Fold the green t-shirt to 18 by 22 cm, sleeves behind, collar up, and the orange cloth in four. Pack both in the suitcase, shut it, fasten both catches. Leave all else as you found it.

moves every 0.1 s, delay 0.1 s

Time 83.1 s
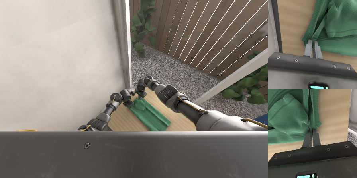C558 R518708354498600493426503567006e551609310 L493708330512599497574489434006e451637269 E500558

R502490499 L502490497503501500500
R503485498501500501500 L503485497503501499500
R503482497501501501500 L504483496504500499500
R503482496 L505482496505500499500
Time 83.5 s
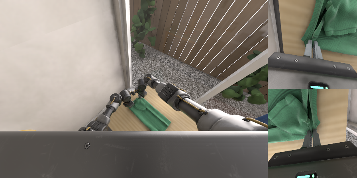C558 R519704353497600493426502567006e555609310 L494705329512599500573491433006e452639265 E500558

R503480497501501501500 L505481495505500499500
R504480496 L505481494505501498500
R505480495501501502500 L507480493506501498500
R506479494501501503500 L509479492506500499500
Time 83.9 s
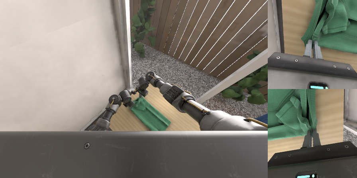C558 R520697352496600495427500568006e562612309 L495698327514599506573494432006e452640259 E500558

R508478493502501504500e522505496 L510479491507500500500
R510478493502501503500e530494505 L511479490507500500500
R512479490502501503500e538484512 L511480488507500500500
R513480487501501503500e540482512 L512480488507500500500
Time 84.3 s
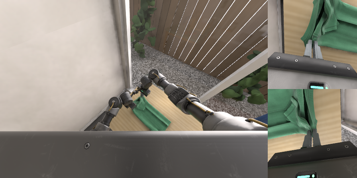C558 R523689350492600498428495569006e571614308 L499690324515598515573500431006e451641254 E500558

R514481485501501503500e539485507 L513481488507500500500
R514482485501501504500e536488503 L514483486507500500500
R515483485501500503500e535489500 L515484485506500500500
R516484485501500503500e533490499 L516485484506500500500
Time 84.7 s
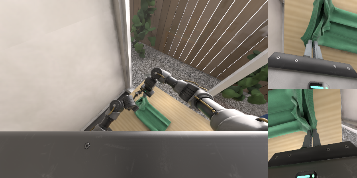C558 R528681345488599501429491570006e586608311 L504682319514596524573506432006e446642252 E500558

R515486485502500503500e532490498 L516486484506500500500
R516488485502500503500e533488497 L517488484506500500500
R516490484502500503500e531487496 L516491485506500500500
R516492485e529487496 L516493484505500500500
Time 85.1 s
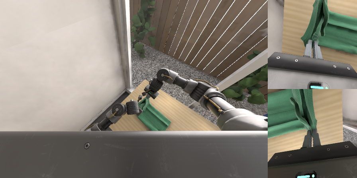C558 R534676339484599504429486569006e598604310 L510677313514594532573512433006e441642256 E500558

R515494485501500502500e527487496 L515495484505500500500
R514495486501500502500e525487496 L515496485504500500500
R513496486501500502500e525487495 L513497487504499500500
R513497487501500502500e522486496 L512497487503499500500
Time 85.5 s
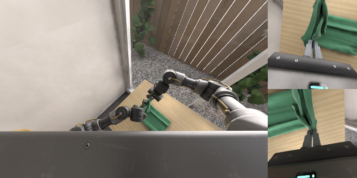C558 R540673333482598505430483569006e609599309 L516675307514591539573517434006e438639265 E500558

R512498488501500502500e520487496 L512497488503500500500
R511499489501500502500e518489495 L511498489503500500500
R508499491e514492496 L508499491
R504499495 L505500495501500500500
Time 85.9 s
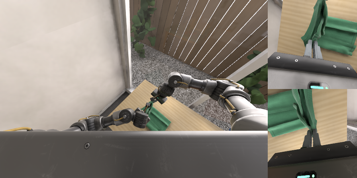C558 R545672328479598507430480569006e618593307 L521674302513589544574521436006e440637273 E500558

hold
L500500500
R500500500
hold
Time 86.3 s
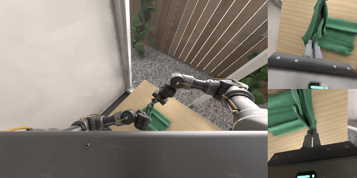C558 R546672327479597507430480569006e618593307 L522674301513589544574521436006e440637273 E500558

R500500500501500500500
R500500500
hold
hold
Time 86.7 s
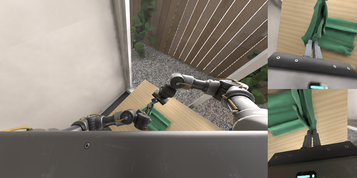C558 R546672327479597508430479569006e618593307 L522673302513589544574521436006e440637273 E500558

hold
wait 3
R499500501 L499500501 B499500499
R498500502 L498500502 B499500497
R497500503500499500500 L498500503500499500500 B498500495
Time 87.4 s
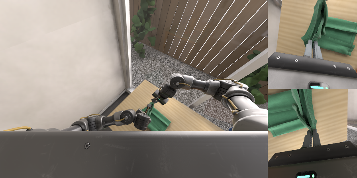C558 R545672327479597508430479569006e618593307 L522674302513589544574521436006e440637273 E500558

R497499504 L498499503 B497500492
R497500506500499500500 L498499504 B496500490
R496499507500499500500 L497499505501499500500 B495500488
R494500508500498500500 L495500507501498500500 B494500486
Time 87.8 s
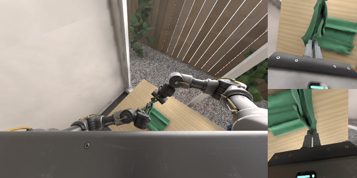C558 R544672329479597507429480568006e617593308 L521673303513589544574521436006e440637272 E500558

R491499510 L493500508500497500500 B494500484
R490500511500498500500 L491500509500497500500 B494500483
R488500513500497500500 L490500510500497500500 B493500482
R487500513500496500500 L490500511500497500500 B492500480
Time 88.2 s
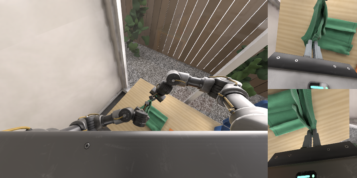C558 R541672333479597506428480566006e613593311 L518673306511589545576521439006e438637273 E500558

R485499514501496500500 L489500511500496500500 B491500479
R484499514501496500500 L488500511500496500500 B490500477
R483500514501496500500 L487499511500496500500 B490500477
R482500515500496500500 L486499511500496500500 B490500476
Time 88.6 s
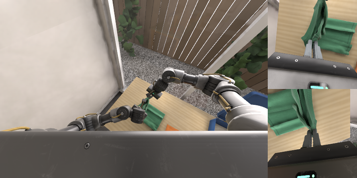C558 R535672338478597506424480562006e606593315 L514673311509589545579521443006e435636273 E500558

R481500516500496500500 L485500512500495500500 B490500476
R479500516500495500500 L484500512501495500500 B490500475
R478500516500495500500 L484500512501494500500 B490500474
R478499515500495500500 L483500512500495500500 B490500475
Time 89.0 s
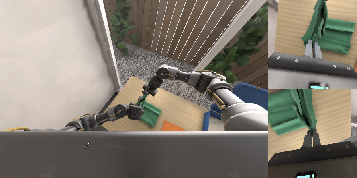C558 R526672345478597504420480556006e596592319 L507673316506588546583521449006e431636273 E500558

R478499515500495500500 L483500511500495500500 B490500475
R477500514501495500500 L482500510500495501500 B490500475
R477500514501495500500 L482499510500495501500 B490500475
R477500513501495500500 L482500510500494500500 B490500476
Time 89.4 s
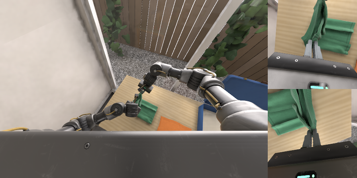C558 R519672350478597502417480551006e588591323 L502674319503589546586521454006e428636272 E500558

R477499512500495500500 L483500509500494500500 B491500478
R477499511500495500500 L483500509500495500500 B492500479
R477499511500495500500 L483500508500496500500 B492500480
R478500510500496500500 L483500507500495500500 B492500481
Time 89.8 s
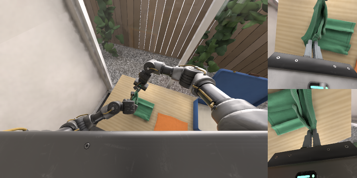C558 R510672354478598501413480545006e577589326 L495674323500589546589521460006e425637270 E500558

R480500508500496500500 L484499506501495500500 B493500483
R481500507501496501500 L485499505500496500500 B494500484
R483499506501496500500 L486500505500497500500 B494500486
R484500506500497500500 L488500503500497500500 B495500488
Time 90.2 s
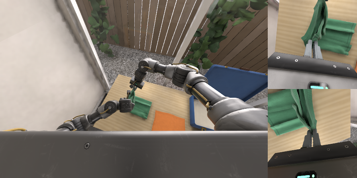C558 R502672357477597500411479540006e567587326 L489673325497589546591521465006e422636269 E500558

R485499504500497500500 L489500502500497501500 B496500490
R487500504500497500500 L490500502500497500500 B497500491
R489500502 L491501502500497500500 B497500494
R490500501500498500500 L493500501 B498500496
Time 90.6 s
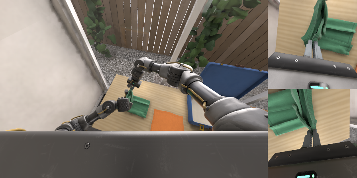C558 R497672359478597499409480537006e560586326 L485674326495589546593521469006e420637267 E500558

R492500500 L494499499
R493500500 L495499499500499500500
R496500500500499500500 L496500500
R497500500 L498500500500499500500
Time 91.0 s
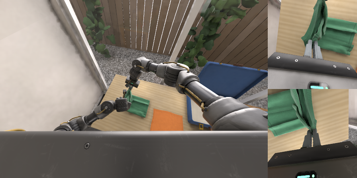C558 R494672359478597498409480535006e555585326 L483673326495589546593521470006e418636267 E500558

hold
hold
hold
hold
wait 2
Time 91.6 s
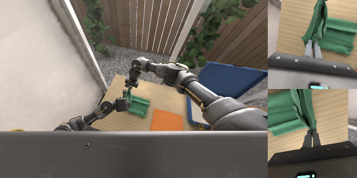C558 R493672359478597498408480535006e554585325 L482673326494589546593521471006e418636266 E500558

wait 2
R503500498500500501500 L503500498
R507501497 L506501497500500501500
R510502496501500502500 L509502496499499502500
R511502496501500503500 L511502496
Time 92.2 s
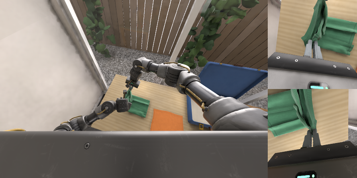C558 R495672358477597498409479535006e557585325 L484674325494589546593522471006e419636267 E500558

R512503495501500503500 L512503495499499502500
R512503495501500503500 L511503494
R513504494501500503500 L512504494499500502500
R513505494501500503500 L512505494499500502500
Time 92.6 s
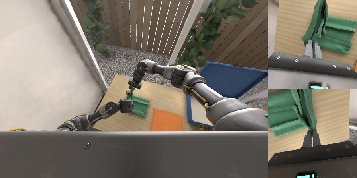C558 R499674356473596500409475534006e565588325 L488675323491589545593523472006e422636269 E500558

R514506494501500503500 L513506494499499502500
R514506495501500504500 L514506494499499502500
R515506495501500504500 L514506494499499503500
R515507494501500504500 L514507494499499503500
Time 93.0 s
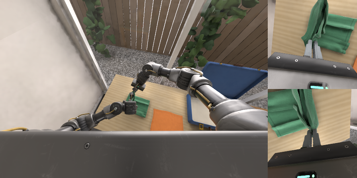C558 R505676354469595501411471534006e574591324 L493677321488589544593526472006e427636272 E500558

R515508494501500504500 L514508494499499503500
R515510494501500504500 L514509494500499503500
R515511495501500504500 L515510494500500504500
R515512495502500504500 L514511495500499504500
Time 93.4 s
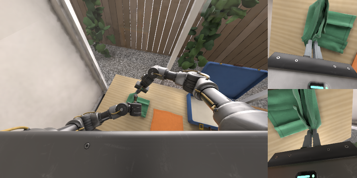C558 R510679352464593502412466533006e584594321 L498680319484589543592530473006e433636274 E500558

R514513495502500504500 L514512494500499504490
R514513495502500505500 L513512494500499504500
R513513495501500505500 L512512495500499503500
R512513495501501504500 L511512496499499503500
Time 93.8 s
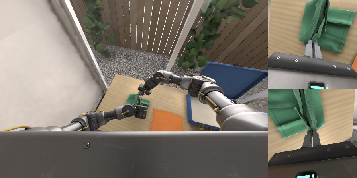C558 R516684351459591504414460533006e592598317 L504685317478588543590535474005e440635277 E500558

R511514496501501504500 L511513496499499503500
R511514496502500504500 L511513495499500503500
R511514496502500504500 L511513495500500503500
R510514496501500504500 L510513496499500502500
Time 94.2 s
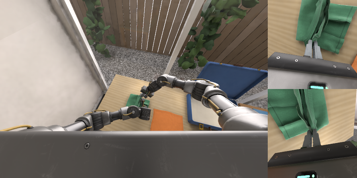C558 R520689349454589506417455532006e597602312 L508690316474587542589538475005e446634279 E500558

R509514497501500503500 L509513497499499502500
R507514497501500503500 L507513497499499502500
R506513498502501503500 L506513497
R505513498501501503500 L505512498500500501500
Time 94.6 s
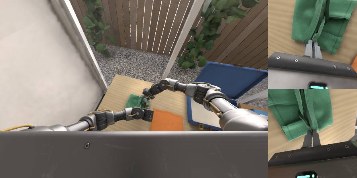C558 R523695348451587507419451532006e600605309 L511695315471587541588541475005e452633279 E500558

R504512498501500503500 L504511498500500501500
R503511498501500503500 L503511498500500501500
R502511498501500503500 L501510498500500501500
R502509499 L501509499
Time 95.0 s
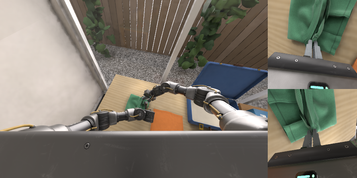C558 R525699347447584508421447531006e601608306 L513700314470586541587542476005e455632280 E500558

R500506500501500501500
L500502500
R500501500
hold
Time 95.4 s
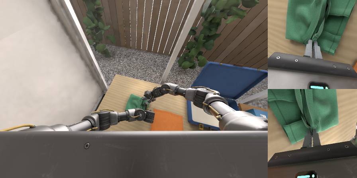C558 R525702347446584509422446531006e601609305 L513702314470586541587542475005e457632280 E500558

L500500499500500501500
hold
L500500500
hold
R500499500500500500515 L500499500500500499514
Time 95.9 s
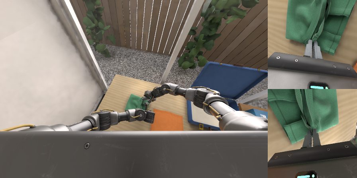C558 R525702347446584509422446531006e601609305 L513702314469586541587543475005e457632280 E500558

R500498500499500499511 L500498500499500499512
L500497500498500499500
hold
L500499500
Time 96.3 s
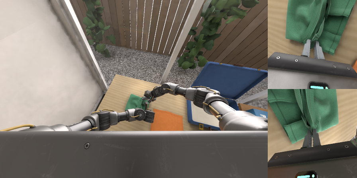C558 R525701347447584508421447531006e601609305 L513701314470587540587541475019e457632279 E500558

hold
hold
L500500500
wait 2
R502500499500500498500 L502500500499500498500
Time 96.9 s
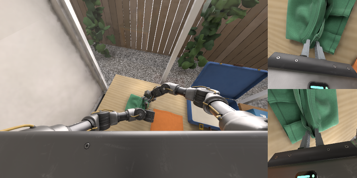C558 R525701347447584508421447531017e601609305 L513701314470587539588541475017e457632279 E500558

R504500498499500497500 L504499499499500496500
R506500498499500495500 L505499498499501495500
R507501497498500495500 L506499498499501494500
R509501497498500494500 L508500498498501493500
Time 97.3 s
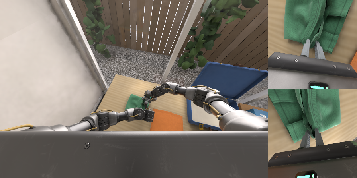C558 R527701346451587507418452532017e601608306 L515700313476589538590536473017e455633279 E500558

R510501496498499494500 L509500498498501493500
R511501496498499493500 L510500497498502492500
R512501495498500493500 L511499497498502492500
R514500495498500492500 L512500497498501491500
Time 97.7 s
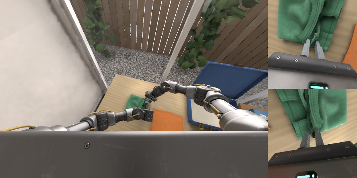C558 R531702345459591504415460533017e601606307 L518700312486592536592526471017e453633278 E500558

R516500494497500492500 L513500497497501491500
R516500493497499492500 L514500496497502491500
R516501492497499493500 L515500495497502491500
R516500493497500492500 L515499495497502491500
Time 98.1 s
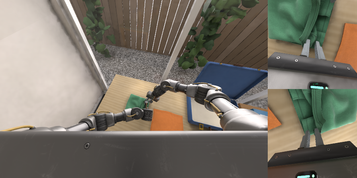C558 R537702343467594502411469533017e601605308 L523700311496594533594515469017e452634277 E500558

R516499494497500492500 L514499496497501490500
R514497495498500493500 L513498496497501490500
R512496496498499494500 L511498496497501491500
R510494496 L509497496498502492500
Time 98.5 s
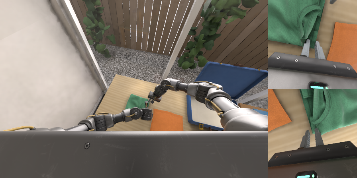C558 R543701340476597499409478534017e602603310 L529700310508595530594502467017e451635274 E500558

R509491497499500497500 L507495497498502493500e496501498
R508489498499500497500 L506492498498501494500
R506487499499500497500 L505488498498500496500
R505487500499500497500 L503486497499501496500
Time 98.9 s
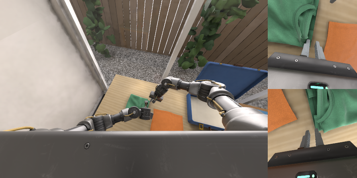C558 R546698340481598497408483534017e603601310 L531698309517595527594493465017e449636273 E500558

R505487499 L502485497499501497500
R503487500499500498500 L501485498499500497500
R502488500 L501486498499500498500
L501491499
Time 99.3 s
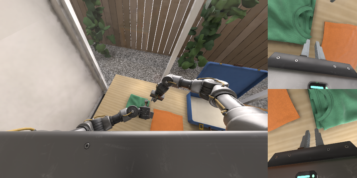C558 R548693339484599496407486534017e605598312 L532692308521594525593488465017e449637270 E500558

L500496500
R500500500
hold
L500500500500500499500
hold
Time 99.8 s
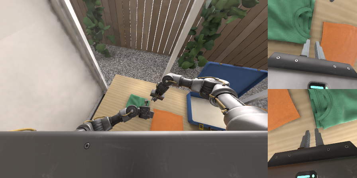C558 R548692339484599496407486534017e605597312 L532691308522594525593488465017e449638268 E500558

hold
hold
B500500496
B500500486
B500500471
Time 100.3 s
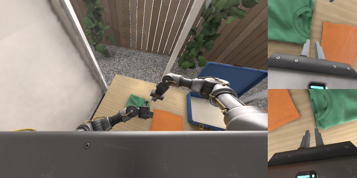C558 R548692339484599496407486534017e605597312 L532691308523594525593487465017e449638268 E500558

R502500499 B500500456
B500500444
L502500499 B500500433
B500500427
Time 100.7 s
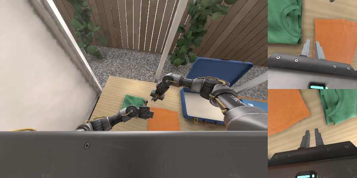C558 R548692339484599496407486534017e606597312 L532691308523594525593487465017e449638268 E500558

B500500424
R500499499 B500500424
B500500428
B500500436
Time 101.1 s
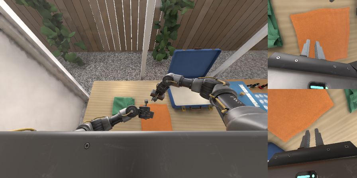C558 R548692339484599496407486534017e606597312 L533691308523594525593487465017e449638268 E500558

B500500447
B500500458
R498500501 B500500473
L498500500 B500500488
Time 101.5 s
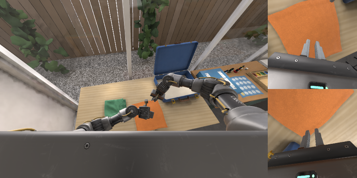C558 R548692339484599496407486534017e605597312 L532691308522594525593487465017e448638268 E500558

R498500501 L498500501
hold
hold
hold
